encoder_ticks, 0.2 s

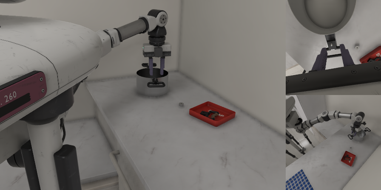R joints -15 110 92 45 74 102 -59, 891 -101 131, 0 -1 -100, 46 -89 1, 34. Torso joints 443. Base. Camera -207 -430 518, 86 31 -40, 34 -94 0
1875,3299,3094,2565,2887,3212,1377,34,443,0,0,2048

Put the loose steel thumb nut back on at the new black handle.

1909,3308,3098,2557,2881,3217,1265,34,443,0,0,2048
